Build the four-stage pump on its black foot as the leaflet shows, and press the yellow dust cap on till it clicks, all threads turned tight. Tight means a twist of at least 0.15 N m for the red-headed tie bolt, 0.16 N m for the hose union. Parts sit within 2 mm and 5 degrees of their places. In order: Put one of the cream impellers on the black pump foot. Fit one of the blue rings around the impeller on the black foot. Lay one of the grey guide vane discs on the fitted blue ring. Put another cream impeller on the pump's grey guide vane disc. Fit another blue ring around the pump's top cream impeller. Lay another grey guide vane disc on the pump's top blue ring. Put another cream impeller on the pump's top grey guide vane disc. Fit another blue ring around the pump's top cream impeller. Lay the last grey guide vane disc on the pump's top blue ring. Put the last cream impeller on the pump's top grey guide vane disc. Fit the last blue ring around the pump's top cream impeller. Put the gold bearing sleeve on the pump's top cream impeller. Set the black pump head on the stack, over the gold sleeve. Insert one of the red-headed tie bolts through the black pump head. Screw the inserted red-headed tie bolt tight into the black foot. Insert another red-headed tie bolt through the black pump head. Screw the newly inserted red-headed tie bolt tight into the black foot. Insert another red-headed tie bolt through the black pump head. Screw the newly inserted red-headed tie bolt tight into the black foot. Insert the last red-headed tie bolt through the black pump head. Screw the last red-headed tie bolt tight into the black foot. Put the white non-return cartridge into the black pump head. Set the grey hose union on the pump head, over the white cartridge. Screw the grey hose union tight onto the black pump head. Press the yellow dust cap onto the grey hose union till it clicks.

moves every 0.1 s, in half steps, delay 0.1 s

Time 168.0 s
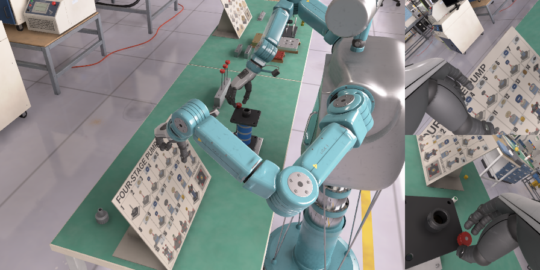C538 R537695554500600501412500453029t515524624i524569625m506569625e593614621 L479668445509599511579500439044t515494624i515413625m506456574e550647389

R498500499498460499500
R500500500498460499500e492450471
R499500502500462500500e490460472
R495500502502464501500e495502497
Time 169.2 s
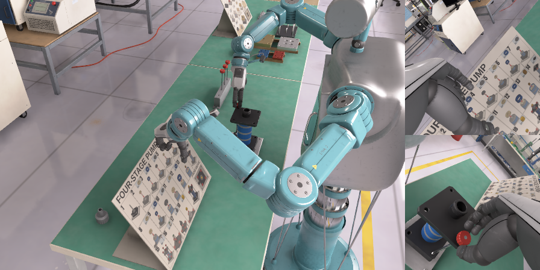C538 R536695555500600500493500400029t515525624i524569625m506569625e589629621 L480668446509599511579500439044t515494624i515413625m506456574e550647389

R497500496500388500500
R497504496500382500500e422520424
R496506498502382501500
R499510497502382501500e432504409
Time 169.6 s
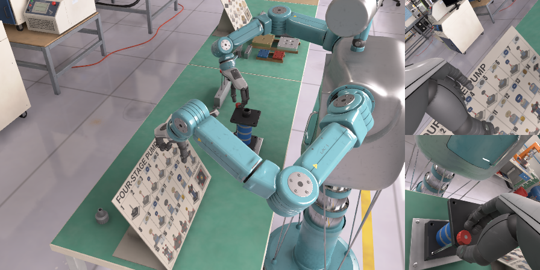C538 R536696555500600499571499429029t515525624i524569625m506569625e573634607 L479668445509599511579500439044t515494624i515413625m506456574e550647389

R502514496502382501500e444502412
R502512496504408502500e465500437
R500506500504454500500
R499502502
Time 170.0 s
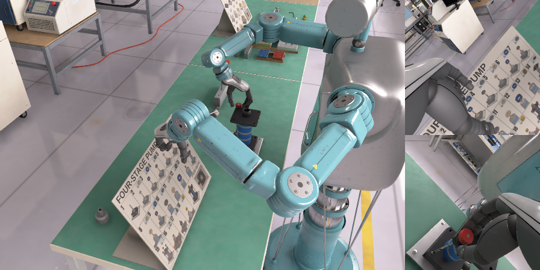C538 R536697554501600499599499485029t515525624i524569625m506569625e566634594 L479668445509599511579500439044t515494624i515413625m506456574e550647389

R499502502502498501500
hold
hold
Rt500505500i500495500m500496500
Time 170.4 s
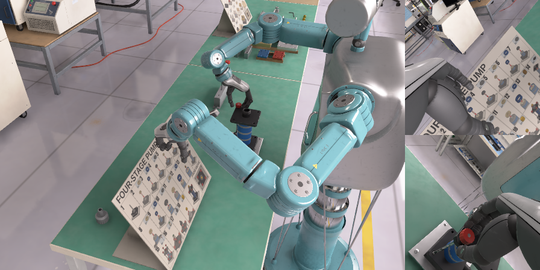C538 R536698554500600500599500486029t515525624i524569625m506569625e565635593 L480668445509599511579500439044t515494624i515413625m506456574e550647389

hold
R502500501t500505500i500495500m500496500
Rt500504500i499500500m500495500
R500500500500502500500t500504500
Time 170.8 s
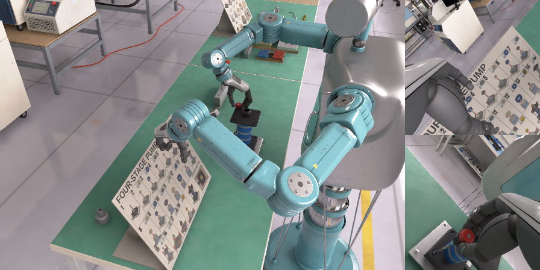C538 R536698554500600500599500486020t515529624i524565626m506565625e566634593 L480668445509599511579500439044t515494624i515413625m506456574e550647389

Rt500502499i499497499m500500499
Rt501509497i499492498m500498498
R500500500500508500500t501515495i499489497m500494497
R499500502500548500500t501514496i499491498
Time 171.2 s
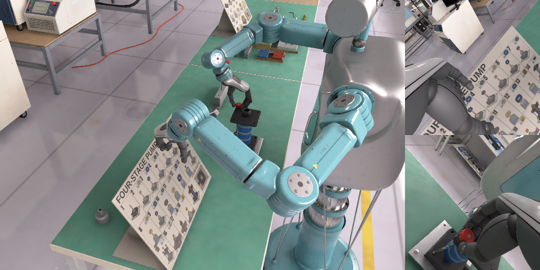C538 R536698554500600500599500483017t515531624i524564625m506563624e566635594 L480668445509599511579500439044t515494624i515413625m506456574e550647389

R499500502500592500500t501511497i499492498m500497499e534500560
R501500503500612500500t502511497i499492498
R501500503500618500500t503513496i499491497m500496499e561494586
R501500503500620500500t504515495i498490497
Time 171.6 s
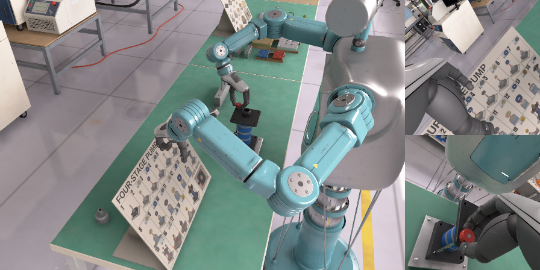C538 R536698554500600501560501420017t513531624i524564625m506562624e575634609 L480668445509599511579500439044t515494624i515413625m506456574e550647389

R502500501500618500500t504516495m500495498e577482578
R502500501499612502500e572470562
R502500501499606502500
R503500499497586501500e542452524
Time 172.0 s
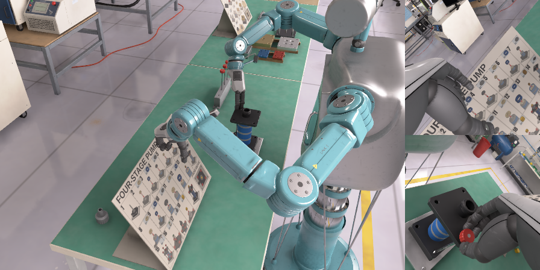C538 R536698555500600502481502402016t514531624i524564625m507562624e590628622 L480668445509599511579500439044t515494624i515413625m506456574e550647389

R501500498497562501500
R501500498500550500500e506440489
R501500498500546500500
R501500498500544500500e498444481
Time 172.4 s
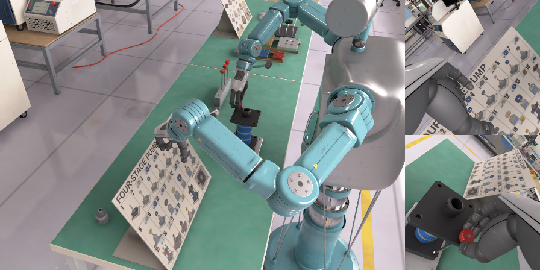C538 R536698555500600501442501418016t514531624i524564625m507562624e592616621 L480668445509599511579500439044t515494624i515413625m506456574e550647389

R504500497500546500500e501482494
R502500496500550500500e508530515
R502500496500554500500t505516495m499496499e510562528
R502500496499556502500e507572522
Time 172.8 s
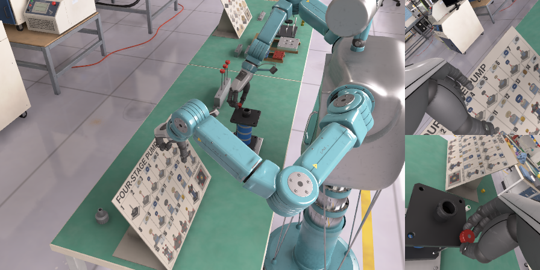C538 R537698555501600500417501444016t513531624i524563625m506562624e594620623 L480668446509599511579500439044t515494624i515413625m506456574e550647389

R499500497500564500500e492564507
R499500497500584500500
R500500496502604501500
R500500496502614501500t506517495e419520435
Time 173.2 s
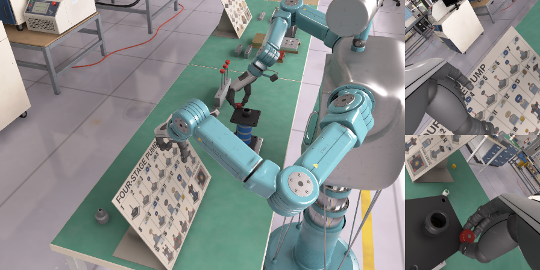C538 R537698555501600500400501501016t513531624i524563625m505562624e588630620 L480668446509599511579500439044t515494624i515413625m506456574e550647389

R499500497502618501500e411508416
R497500496502620501500e415506407
R498500495502618501500e428490404
R497500496503618499500e441456397
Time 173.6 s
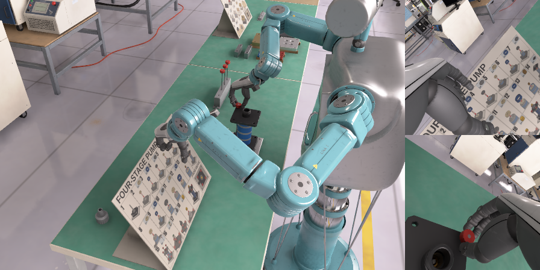C538 R537698554500600499437501577016t514531624i524563625m505562624e571630603 L480668445509599511579500439044t515494624i515413625m506456574e550647389

R497500496503608499500e457456413
R497498496503566499500
R496500498500524500500
R498500499500504500500
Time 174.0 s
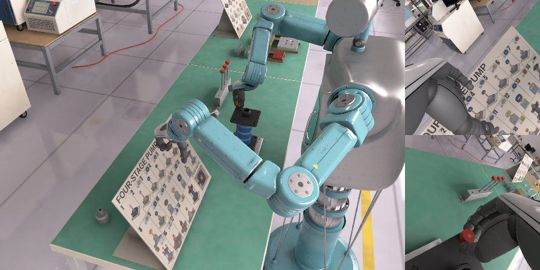C538 R537698554500600500483500599016t514532624i524564625m505562624e565625591 L480668445509599511579500439044t515494624i515413625m506456574e550647389

hold
Rt504511497i499492498m500497499
Rt501503499i500498499m500499499
Rt500499500i500501500m500501500
R496498500t500499500i500501500m500502500
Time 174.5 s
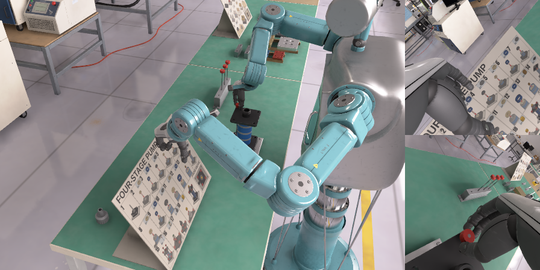C538 R537698554500600500483500599018t513531624i524565625m505563624e565625591 L480668445509599511579500439044t515494624i515413625m506456574e550647389

R497494501500490500500t500498500i500502500m500502500
R499492502500448500500t500498500i500502500m500502500
R502490501501404498500t500496500i500504500m500503500e531468552
R502490501501384498500m500503500e546462567 Le500500500
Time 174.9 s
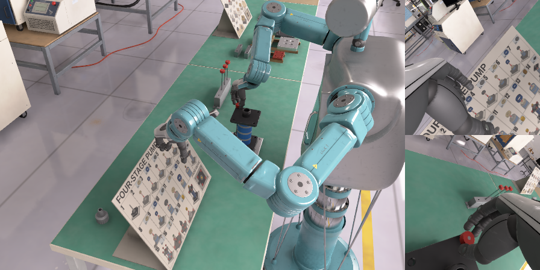C538 R536696554500600500448500586024t513528624i524568626m505566624e569621597 L479668445509599511579500439044t515494624i515413625m506456574e549647389

R501492503500382500500t501497500e561470579
R500494500498382499500m501501501e574478588
R502500501498382499500m501501501
R499500502500382500500e582494576
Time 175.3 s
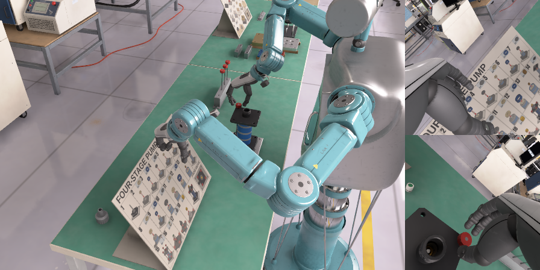C538 R537695554500600500401500514029t514525624i524570626m506568625e583617614 L480668445509599511579500439044t515494624i515413625m506456574e549647389

R499500502500390500500t501499500
R499500502498420499500
R496500503497448501500e520478506
R496500503498460499500
